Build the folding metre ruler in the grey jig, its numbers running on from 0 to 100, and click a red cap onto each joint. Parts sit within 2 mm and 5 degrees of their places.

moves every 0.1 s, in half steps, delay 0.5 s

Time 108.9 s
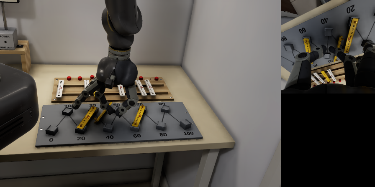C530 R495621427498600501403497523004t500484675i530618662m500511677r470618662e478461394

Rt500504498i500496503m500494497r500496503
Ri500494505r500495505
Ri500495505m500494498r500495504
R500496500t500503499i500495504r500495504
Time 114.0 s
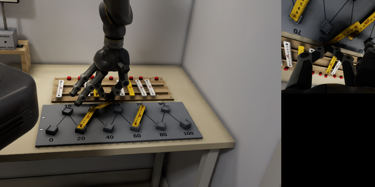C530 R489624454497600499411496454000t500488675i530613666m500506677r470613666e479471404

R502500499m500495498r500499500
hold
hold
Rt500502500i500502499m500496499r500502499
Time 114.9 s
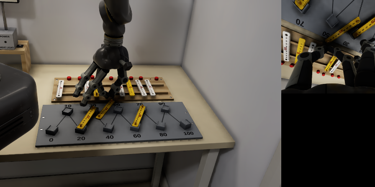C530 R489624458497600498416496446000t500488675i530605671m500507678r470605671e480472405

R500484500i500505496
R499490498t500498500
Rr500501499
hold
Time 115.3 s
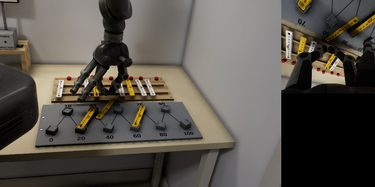C530 R488619458497600498416496446010t500481676i530618663m500515678r470618663e478469403

hold
hold
Rt500490504m500510503
Rt500470507m500531506
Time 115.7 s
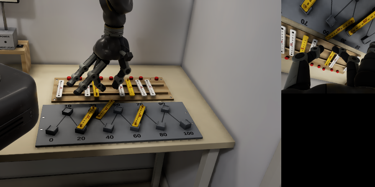C530 R488616457497600498416496446025t500474676i530625657m500523678r470624658e477467402

Rt500447504m500550504
Rt500444497m500550498
Rt500462494m500537494
Rt500480494
Rt500489496
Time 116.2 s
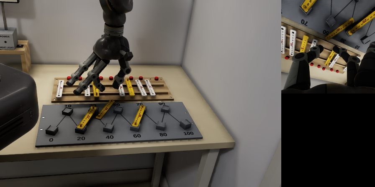C530 R488616457497600498416496446037t500469678i530625657m500529680r470625657e477467402

hold
Rt500501499m500497500
R500502497500502500500t500512500m500489500
R501502492500504500500m500489499
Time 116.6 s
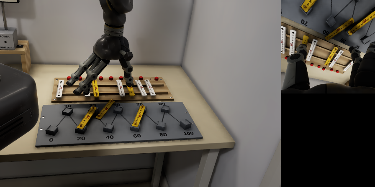C530 R488616457497600498416496446152t500413678i530625657m500588679r470625657e477467402

R501502489500506500500t500510499m500490499
R501502489500506500500t500508499m500490499
R503502490500508500500t500507499m500488500
R501502492500510500500t500506500m500488500
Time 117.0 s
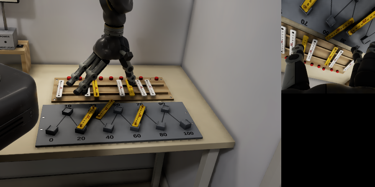C530 R488616457497600498416496446152t500410677i530625657m500587679r470625657e477467402

R500502490500510500500t500507500m500488500
R500502490500510500500t500507500m500488500
R501502492500510500500t500508500m500488500
R501502494500510500500t500509500m500488500
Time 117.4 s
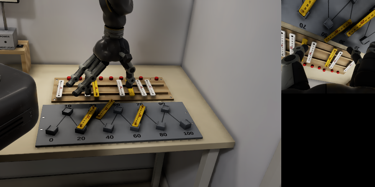C530 R489617455497600498413496450125t500423676i530625657m500572678r470625657e477467401

R501502494500510500500t500509499m500488494
R501502492500508500500t500510500m500488489
R501502492500508500500t500510500m500487484
R501502494500510500500t500510500m500489488
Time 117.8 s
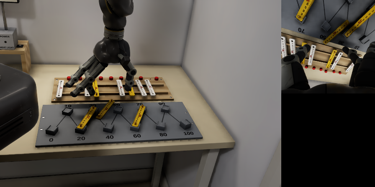C530 R489617453497600499409496458100t500432676i530625657m500555678r470625657e477466401

R499502496500510500500t500510499m500490493
R501502494500510500500t500511492m500492498
R501502494500510500500t500512487
R502500496500510500500t500512484
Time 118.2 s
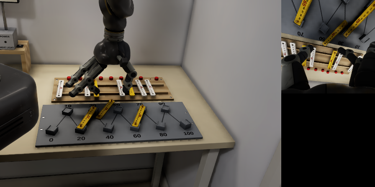C530 R489618451496600499407496464076t500441676i530625657m500540670r470625657e477466400

R502500496500510500500t500512488
R501502494500510500500t500509494
R501502494500510500500t500507498
R499502496500510500500t500500503m500499500
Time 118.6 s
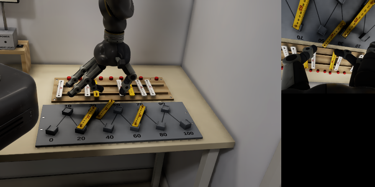C530 R489618450496600499404496471050t500454672i530625657m500527660r470625657e476465400

R500502497500510500500t500499502i500498501m500493498r500497502
R500502497500508500500t500503500i500499500m500501500r500501500
R500502497500508500500i500501499m500502501r500501499
R499502496500510500500t500503499m500503501
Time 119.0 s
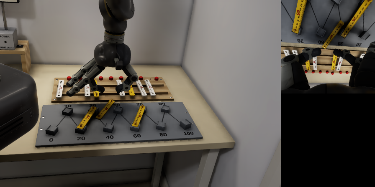C530 R489618449496600499402496479034t500468657i530625657m500526660r470625657e476465400

R500502497500510500500
R500502497500510500500
R500504497500510500500
R500504497500510500500
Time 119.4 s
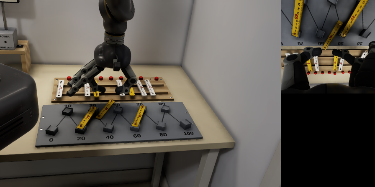C530 R489619449496600500401496486030t500470659i530623658m500523659r470624658e476465401

R502504499500508500500
R500506500500506500500
R500508500
R499506498
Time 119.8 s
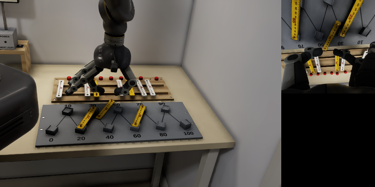C530 R489620448496600500400496495030t500472658i530625657m500525660r470624657e475465401

R499504498
hold
hold
hold
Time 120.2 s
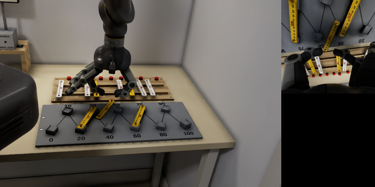C530 R489621448496600500400496500030t500472658i530625657m500525660r470624657e475466402

R502508499
R499516498
R499524498
R500526500
R500524500
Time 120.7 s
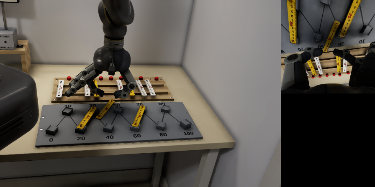C530 R489622448496600500400496499030t500472658i530625657m500525660r470624657e475466402

R500520500
R500516500
R500510497
R502506499
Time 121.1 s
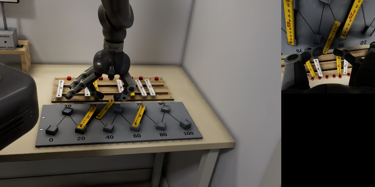C530 R489625447496600500400496499030t500472658i530625657m500525660r470624657e476468404

R500504500
hold
hold
Rt500504500m500496500
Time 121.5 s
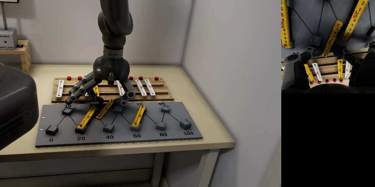C530 R489630447496600500400496499030t500472658i530625657m500525660r470624657e478472406

Rt500505500m500495500
Rm500495500
Rt500503500m500495500
Rt500503501m500495500
Rt500503500m500495500
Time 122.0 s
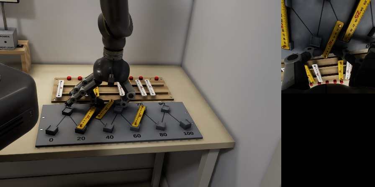C530 R489630447496600500400496500030t500472658i530625657m500525660r470624657e478472407

Rt500503500m500495500
Rt500504500m500495500
Rt500504500m500495500
Rt500500499i500499501m500498499r500500501
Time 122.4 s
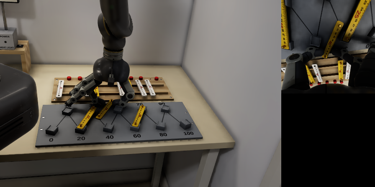C530 R489630447496600500400496499020t500476657i530625657m500520660r470624657e478472407

Rt500501499i500495504m500497498r500496504
Ri500493506r500493506
Rt500501499i500493506r500493506
Ri500492506r500494505
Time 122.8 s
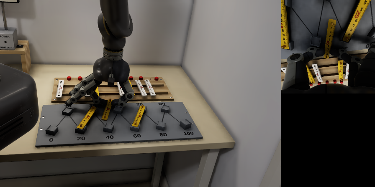C530 R489630447496600500400496499012t500479658i530625657m500514661r470624657e478472406

Rt500502500m500497499r500494504
hold
Ri500497502r500497502
R500500500t500502499i500497502r500497502
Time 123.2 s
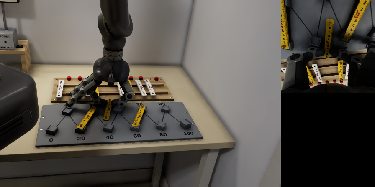C530 R489630447496600500400496499011t500479658i530620661m500513660r470620661e478472407

R500488500
R502476499
R502468499
R500468497499502498500
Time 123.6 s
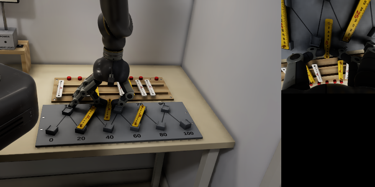C530 R489630447496600500400496499011t500479658i530613666m500513660r470613666e478472406

R505462491499504498500
R511458476500508500500
R522470457500516500500
R527490448500522500500
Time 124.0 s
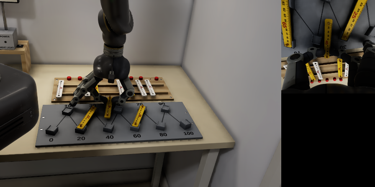C530 R489626447496600500400496500011t500479658i530611667m500513660r470611667e477469404

R525508454500520500500
R518518465498516501500e512504498
R511520481498510501500
R502520493
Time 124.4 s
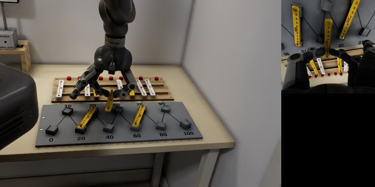C530 R492618442497600500400497507011t500479658i530611667m500513660r470611667e475462398

R500512497
R500504500
R500502500
hold
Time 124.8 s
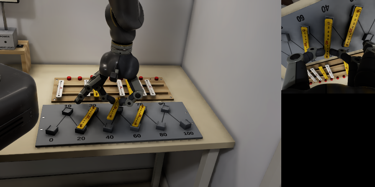C530 R496620434497600500402497519010t500479658i530611667m500513660r470611667e478462396

hold
hold
R499500498500506500500
R499500498500508500500
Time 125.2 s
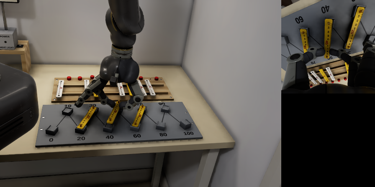C530 R496623434497600500402497519010t500479658i530611667m500513660r470611667e479464397

R500504500502506499500
R500510500
R500514500500500500500
R500514500
R500512500
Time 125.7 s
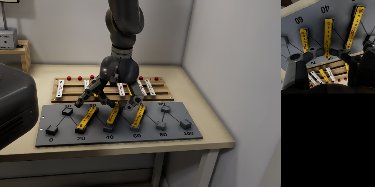C530 R496623434497600500402497521010t500479658i530611667m500513660r470611667e479464397

R500512500
R500510500
hold
R500502500
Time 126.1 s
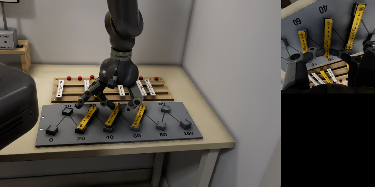C530 R496625434497600501403497523010t500479658i530611667m500513660r470611667e479466399

hold
hold
Rt500501500m500499500
Rt500501500m500499500
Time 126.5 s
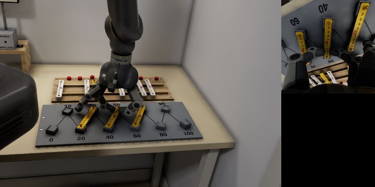C530 R496627434497600501403497523011t500479658i530611667m500513660r470611667e480467400

R500500500t500498500m500502500
Rt500497500m500503500
R500498500t500495500m500505500
R500494500i500506496m500508500r500506496
R500480500t500498500i500510493r500510493
R500466500i500510492r500510492
R500458500i500507494r500507494
R500460500r500504496
R500470500r500503497
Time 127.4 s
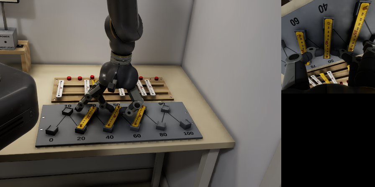C530 R496627434497600501403497523018t500476658i530611667m500517660r470611667e480467400

R500482500i500502499
R500492500
R500498500
hold
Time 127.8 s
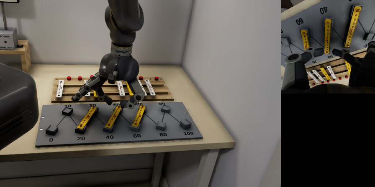C530 R496619434497600501403497523024t500475658i530623658m500522660r470623658e477461395

Ri500501499
hold
Rt500493508m500508507
Rt500474519i500502498m500529518
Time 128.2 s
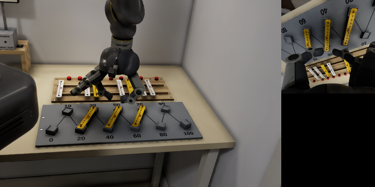C530 R496616434497600501403497523025t500475658i530624657m500522660r470624657e476459393

Rt500449520m500546519
Rt500444510m500551510
Rt500461501m500534501
Rt500481497m500522497
Rt500490497
hold
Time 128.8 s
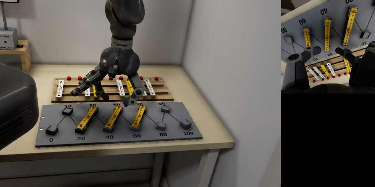C530 R496616434497600501403497523059t500459672i530623659m500542674r470624657e476459393

R500498500t500501499i500502498m500496500
R500494503t500510500m500488500
R498492504t500510499
R495492509500498500500t500510499m500490499
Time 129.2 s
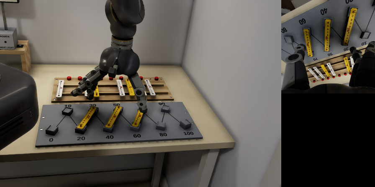C530 R496616434497600501403497523152t500412678i530623659m500587679r470624657e476459393

R490492516t500508499m500490499
R487494523500496500500t500507500m500489500
R486496524500492500500t500507500m500488500
R486498524500492500500t500507500m500488500
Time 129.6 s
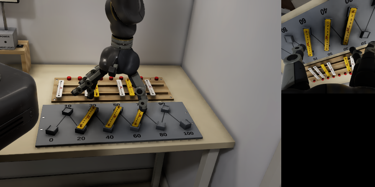C530 R496615434497600501403497523138t500417677i530622659m500579679r470624657e476459393

R487498526500492500500t500507500m500488500
R486498527500492500500t500508499m500488500
R484498525500492500500t500508499m500488500
R486500524500492500500t500509500m500488500
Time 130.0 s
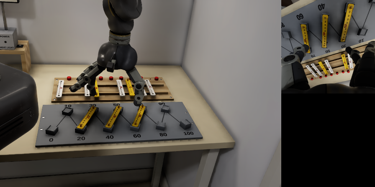C530 R494614438497600501402497521119t500425676i530622659m500568678r470624657e474459394

R486500524500492500500t500509500m500488500
R486500524500492500500t500510500m500488500
R487498526500492500500t500510500m500488500
R487500526500490500500t500510500m500488500e488506514
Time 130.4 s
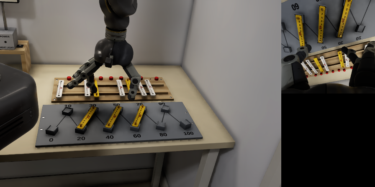C530 R491613444497600500401497514096t500434676i530622659m500553678r470624657e473459396

R484500525500490500500t500511500m500488500
R486500527500492500500t500512500m500495500
R486502524500492500500t500512500m500495500
R486502524500492500500t500512500
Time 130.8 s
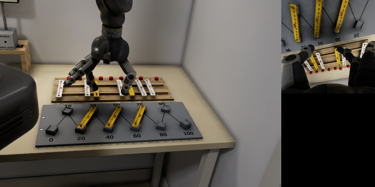C530 R487613449497600500400497508071t500444676i530622659m500538678r470624657e471461399

R486500524500492500500t500512500m500497500
R487500526502490499500t500513500
R487502526502490499500t500503499i500502498m500494498r500500501
R486504524500490500500t500509497i500499500m500484494r500497503
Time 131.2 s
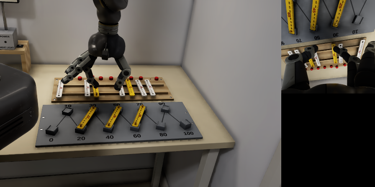C530 R484614455497600500400497500045t500458676i530622659m500527678r470624657e469463402

R484504525500490500500t500503499i500503497m500497499r500500501
R486504524501490502500t500509498i500501499m500493498r500496504
R487506523501490502500t500500501i500505496m500510503r500502499
R491508520500492500500i500505496m500508503
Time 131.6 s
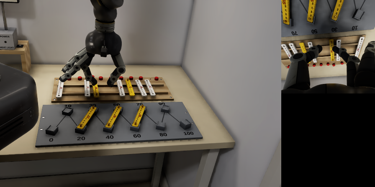C530 R481614461498600500400497493029t500471676i530622660m500523678r470625657e468465405

R489510519500492500500
R493514513500492500500t500499501i500503497
R496516508
R498510504
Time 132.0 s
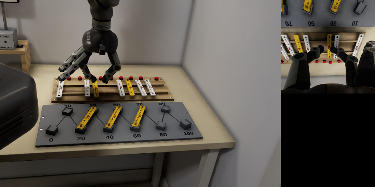C530 R478615466497600500401497486015t500476674i530619662m500514675r470623659e467467407

R498508501
hold
hold
hold
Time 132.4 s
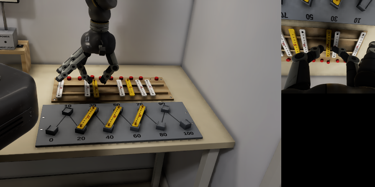C530 R476618469497600499402497481025t500474676i530624658m500523678r470623658e467470410

Rm500499500
R504500499t500503499i500499501m500495498r500500499
R508500501502500499500t500502500i500501500m500499500r500501499
R511502501t500503499i500499501m500496499r500501499
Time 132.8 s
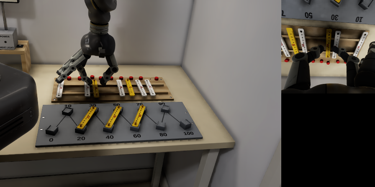C530 R476619470497600499402497480025t500474676i530624657m500523678r470623658e467471411

R506504501t500505499i500495504m500492498r500499500
R503508500t500500501i500500499m500501501r500504496
R500510500t500499501i500505496m500504501
R500512500i500505496r500503497
R500510500i500505496r500503497
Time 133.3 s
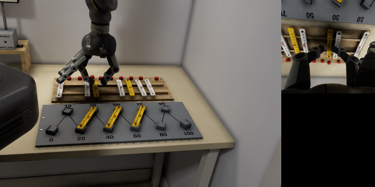C530 R477619470497600500402497481021t500476675i530625657m500520678r470621660e468471411

R500510500i500504497
R497510500r500503497
R493508498
R493506498i500501499r500503497
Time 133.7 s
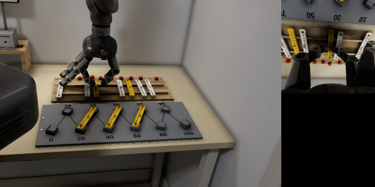C530 R478621470497600500402497480020t500477676i530621660m500521678r470620661e468473412

R493508498r500505496
R494508499
R497508500r500506495
R499506498r500505496
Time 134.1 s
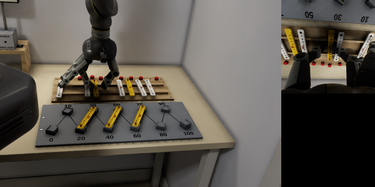C530 R477623470497600500402497480021t500477676i530624657m500521678r470616664e468474413

R500504500r500505496
R500504500t500499500
hold
Rr500502498
